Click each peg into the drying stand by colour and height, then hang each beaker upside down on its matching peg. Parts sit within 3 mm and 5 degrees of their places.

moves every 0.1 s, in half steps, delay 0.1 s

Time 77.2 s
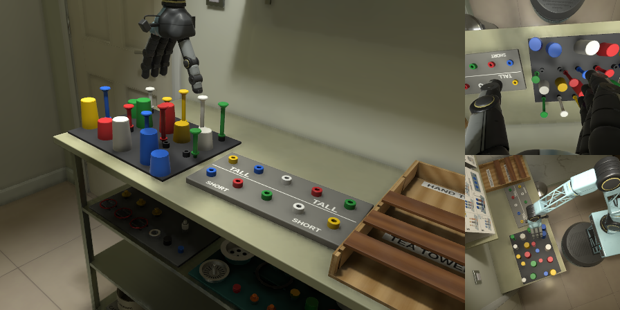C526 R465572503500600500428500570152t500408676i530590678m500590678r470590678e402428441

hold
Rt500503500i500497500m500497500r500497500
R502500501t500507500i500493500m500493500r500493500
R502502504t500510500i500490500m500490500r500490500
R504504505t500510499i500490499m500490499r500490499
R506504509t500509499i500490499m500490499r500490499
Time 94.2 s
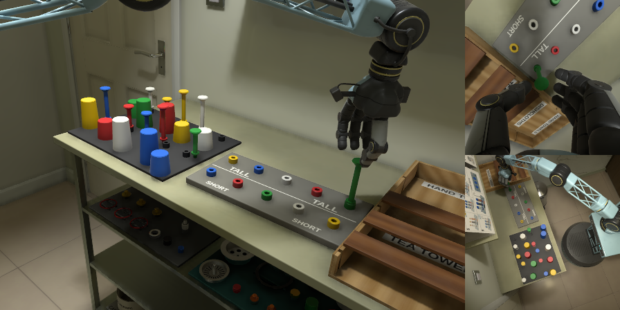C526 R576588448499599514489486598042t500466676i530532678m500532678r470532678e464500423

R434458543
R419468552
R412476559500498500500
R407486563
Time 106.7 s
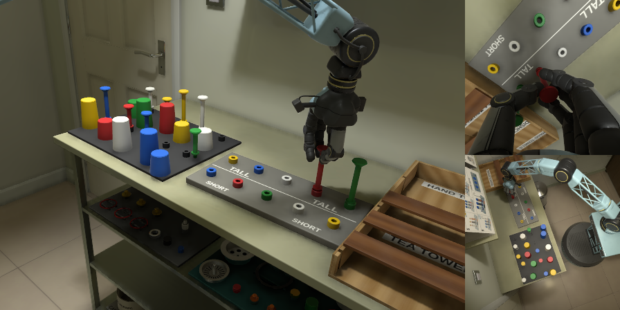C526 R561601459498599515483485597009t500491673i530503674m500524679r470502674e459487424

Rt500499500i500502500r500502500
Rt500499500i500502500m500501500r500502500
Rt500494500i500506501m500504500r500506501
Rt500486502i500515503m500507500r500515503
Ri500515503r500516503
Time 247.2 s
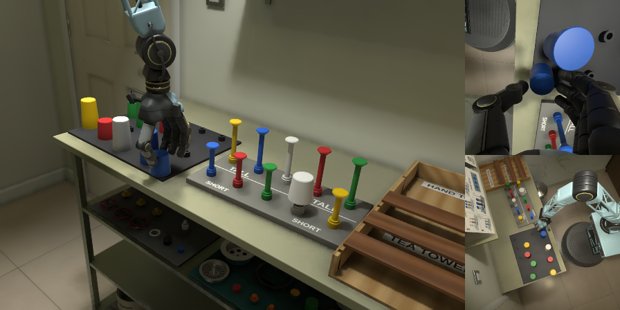C526 R460619483503600504552495585049t500462676i530535678m500535678r470535678e418443459

R498502499t500505500i500495500m500496500r500495500
Rt500505500i500496500m500496500r500496500
Rt500505500
Rt500505499i500499500m500498500r500499500
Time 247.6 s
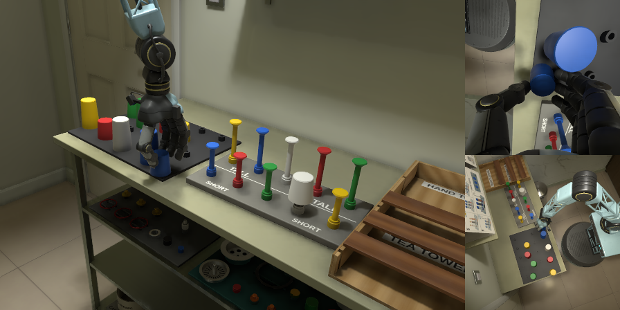C526 R460619483503600504552495585043t500466676i530530678m500532678r470530678e418444459

Rt500511497i500497499m500495499r500497499
Rt500515495i500495498m500492498r500495498
R500490500t500513496
R502478501t500513496i500494499m500487497r500495499
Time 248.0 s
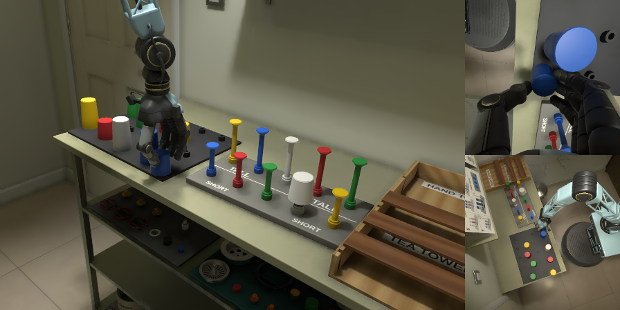C526 R460619483503600504552495585040t500470675i530528677m500534678r470526676e417443459

R507454500t500512497
R517436496t500511497
R538418493t500509498i500495500m500487498r500500501
R553412491t500505499i500497500m500489498r500503501
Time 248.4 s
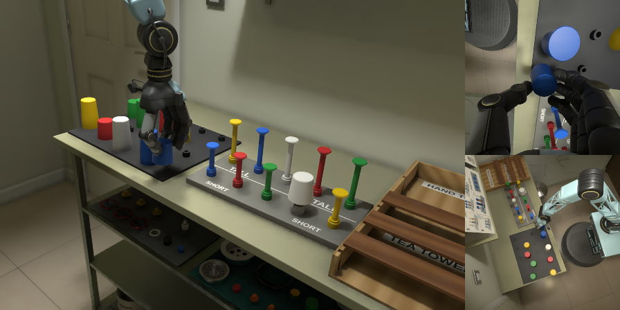C526 R463607482503600504552495585040t500470675i530528678m500534678r470523676e410437454

R570416491t500506499m500491498e476476475
R580426487i500498499m500492498e491488480
R587446487t500506498m500493498e511502483
R588466485t500505498i500499499e526514489
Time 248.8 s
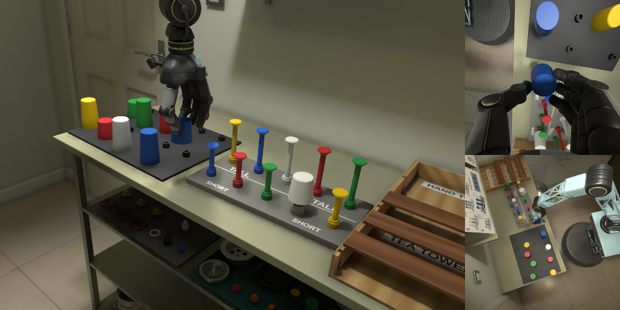C526 R479591480503600504552495585041t500469676i530528678m500534678r470525677e408434449

R581488488t500504499m500492499r500502501e537522495
R568500491500498500500e539524499
R547508494t500506499m500491498r500501500
R529506495r500499500
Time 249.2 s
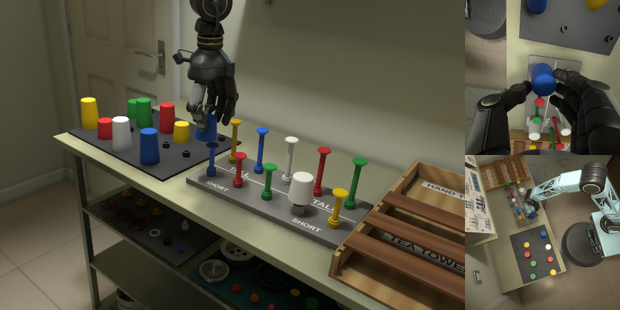C526 R492590478502600504551495586041t500468676i530528677m500533679r470527678e414437448

R513504499t500507499i500498500
Rt500507498
hold
Rt500506499i500499500m500493499
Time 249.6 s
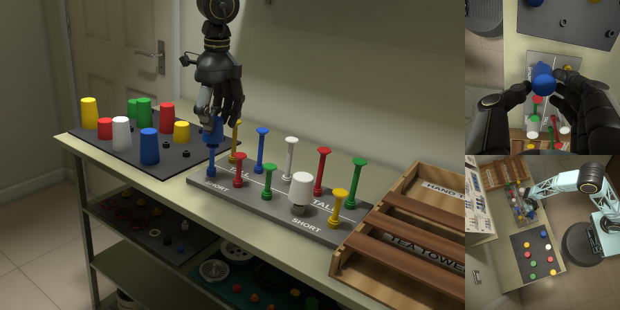C526 R495591478503600504551495586041t500469676i530527678m500533678r470526677e417439448

Rt500505499m500494499r500501500
Rt500504499
hold
Rt500503499i500499500r500501500
Rm500492498
Rt500504499
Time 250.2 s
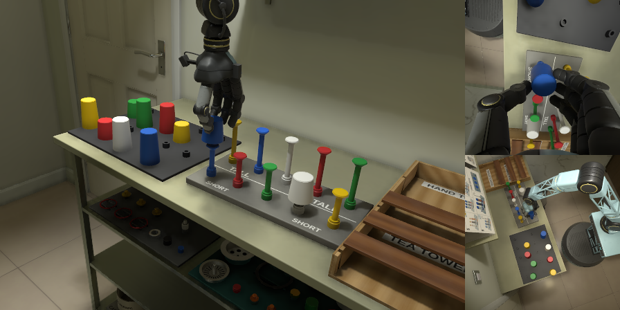C526 R495591478503600504551495586042t500468676i530528678m500533678r470527678e416439448

R500502500t500505499
R499510497501500498500t500506499r500499500
R499520494505500496500
R499534494
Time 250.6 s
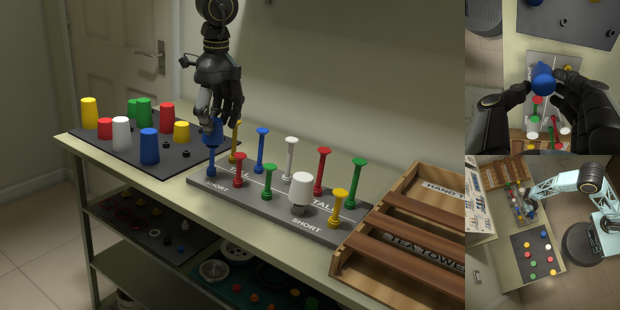C526 R495593478504600506551493586041t500468676i530527678m500533678r470527678e417439448

R500544496
R498552499t500505499m500494499
R499550502t500504499r500501500
R498540499i500500499
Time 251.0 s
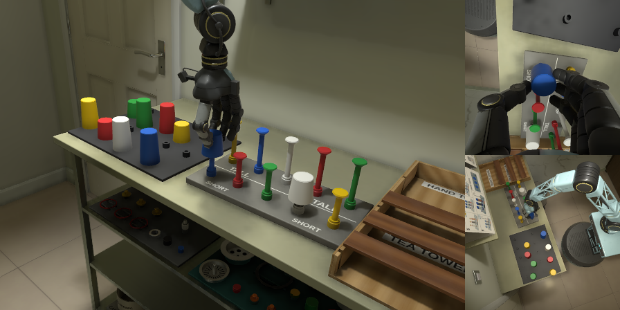C526 R495601477504600506551492586041t500468676i530527678m500533678r470526677e421442448

R500530500t500503499i500501500m500496499
R500520500t500501500i500500501m500498500
R499512502t500499500i500500501m500501500
hold
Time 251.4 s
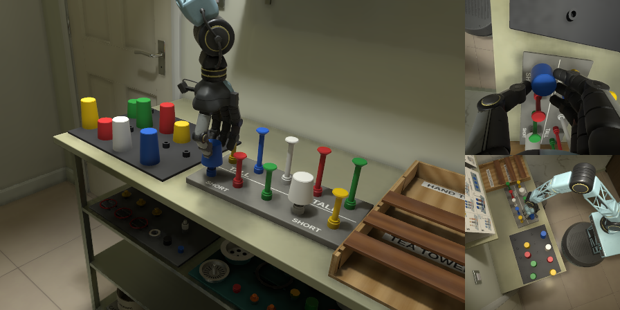C526 R495607477504600506551492586043t500467676i530528678m500534679r470527678e426446449

R498502499t500499500i500501500m500501500r500501500
Rt500499500m500501500r500502500
Rt500496500i500504499m500503500r500503500
Rt500493499i500508499m500507499r500508500
